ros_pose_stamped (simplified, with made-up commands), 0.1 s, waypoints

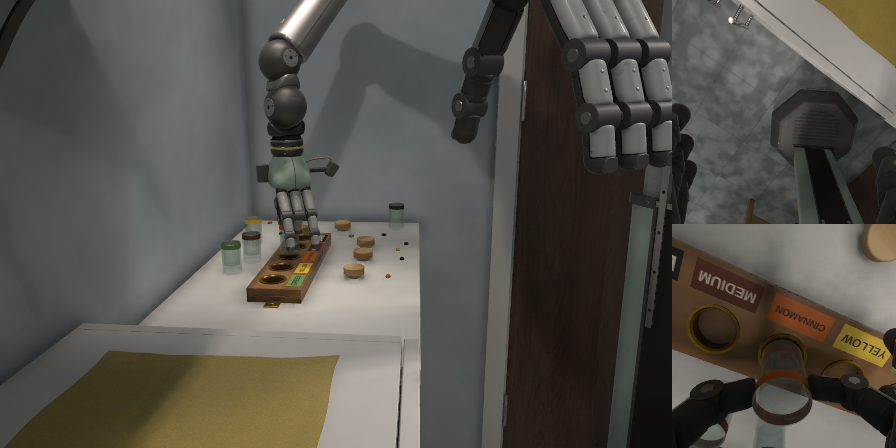R 348 -499 70, 0 2 -100, 6 100 2, 29, tips 0 -26 128, 23 77 145, 0 21 130, -23 78 145. L 432 219 321, 0 0 -100, 0 -100 0, 126, tips 0 76 145, 23 -74 147, 0 -74 147, -23 -74 147. Base. Camera 711 522 360, -40 -88 -25, -91 41 -2
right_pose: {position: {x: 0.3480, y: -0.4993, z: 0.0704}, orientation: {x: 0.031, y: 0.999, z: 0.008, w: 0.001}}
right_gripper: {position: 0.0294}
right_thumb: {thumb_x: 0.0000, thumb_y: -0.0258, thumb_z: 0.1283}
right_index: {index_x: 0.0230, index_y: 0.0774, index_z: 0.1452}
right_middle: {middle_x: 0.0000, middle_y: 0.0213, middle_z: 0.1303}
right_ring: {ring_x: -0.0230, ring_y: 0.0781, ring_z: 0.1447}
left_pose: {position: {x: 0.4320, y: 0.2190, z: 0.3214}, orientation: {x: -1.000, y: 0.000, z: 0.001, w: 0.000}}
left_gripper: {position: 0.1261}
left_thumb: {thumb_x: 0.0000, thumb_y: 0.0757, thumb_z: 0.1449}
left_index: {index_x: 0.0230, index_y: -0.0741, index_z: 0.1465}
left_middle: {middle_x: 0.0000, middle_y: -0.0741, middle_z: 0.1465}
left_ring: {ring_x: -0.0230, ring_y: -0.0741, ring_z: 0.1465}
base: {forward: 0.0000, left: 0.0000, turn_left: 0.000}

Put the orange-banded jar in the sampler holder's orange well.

right_pose: {position: {x: 0.3488, y: -0.4985, z: 0.0658}, orientation: {x: 0.027, y: 1.000, z: -0.002, w: -0.002}}
right_gripper: {position: 0.0154}
right_thumb: {thumb_x: 0.0000, thumb_y: -0.0185, thumb_z: 0.1253}
right_index: {index_x: 0.0230, index_y: 0.0782, index_z: 0.1447}
right_middle: {middle_x: 0.0000, middle_y: 0.0092, middle_z: 0.1255}
right_ring: {ring_x: -0.0230, ring_y: 0.0789, ring_z: 0.1445}
left_pose: {position: {x: 0.4318, y: 0.2186, z: 0.3208}, orientation: {x: -1.000, y: 0.000, z: 0.000, w: 0.000}}
base: {forward: -0.0005, left: -0.0004, turn_left: 0.000}
